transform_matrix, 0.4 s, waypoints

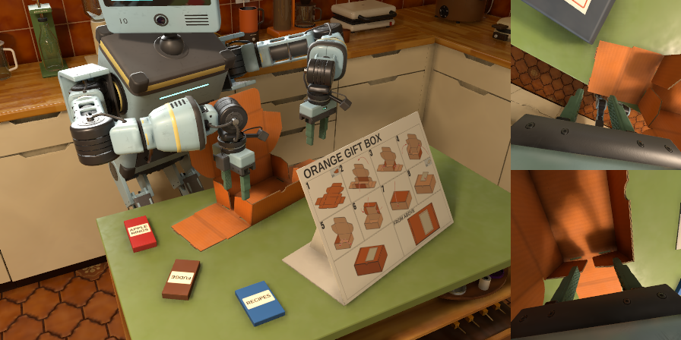R 517 -81 84, 3 1 -100, 100 4 3, 61. L 465 261 97, -4 1 -100, 5 -100 -1, 45. Base. Camera 1363 -688 762, -67 53 -51, 63 77 -2
right matrix: -0.042 0.999 0.031 0.517 0.999 0.042 0.015 -0.081 0.014 0.032 -0.999 0.084; gripper: 0.061
left matrix: 0.998 0.050 -0.041 0.465 0.050 -0.999 0.011 0.261 -0.040 -0.013 -0.999 0.097; gripper: 0.045
base: 0.000 0.000 0.000

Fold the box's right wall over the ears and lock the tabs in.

right matrix: -0.045 0.999 -0.005 0.520 0.999 0.045 0.009 -0.083 0.009 -0.005 -1.000 0.067; gripper: 0.062
left matrix: 0.998 0.049 -0.042 0.456 0.050 -0.999 0.014 0.325 -0.041 -0.016 -0.999 0.039
